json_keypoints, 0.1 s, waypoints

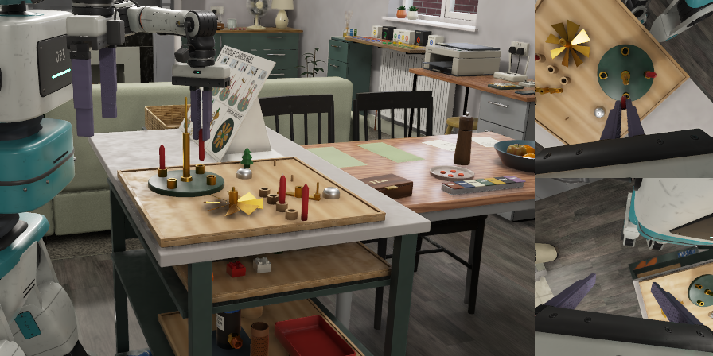R 259 -160 1124, 0 0 -100, 0 100 0, 128. L 363 339 985, 1 -2 -100, -97 24 -1, 12. Camera 568 -1217 1357, -3 96 -29, 100 4 3
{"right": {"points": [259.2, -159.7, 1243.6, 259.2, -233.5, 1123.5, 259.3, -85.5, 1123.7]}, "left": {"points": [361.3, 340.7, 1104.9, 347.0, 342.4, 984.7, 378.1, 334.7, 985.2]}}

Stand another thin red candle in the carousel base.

{"right": {"points": [259.3, -160.0, 1243.5, 258.4, -233.9, 1123.4, 260.3, -85.9, 1123.6]}, "left": {"points": [357.9, 342.6, 1100.9, 348.8, 343.2, 980.8, 368.4, 338.3, 981.0]}}
